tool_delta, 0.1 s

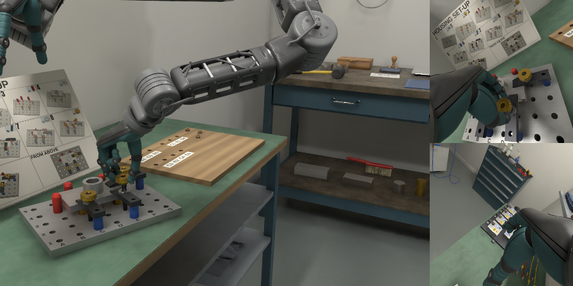R -295 101 670, 0 100 0, -22 0 -97, 96, tips 15 -12 123, 21 106 124, 4 106 125, -13 107 122. L -193 371 869, 0 100 0, 90 0 -43, 24, tips 15 -26 124, 24 -65 126, 6 -65 125, -10 -43 56. Base. Camera 471, 0 32 95, 100 -1 0

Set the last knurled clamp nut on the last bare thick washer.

R500500500 L500501504502501501485t501487497i499507498m500506497r500500500 B500500500
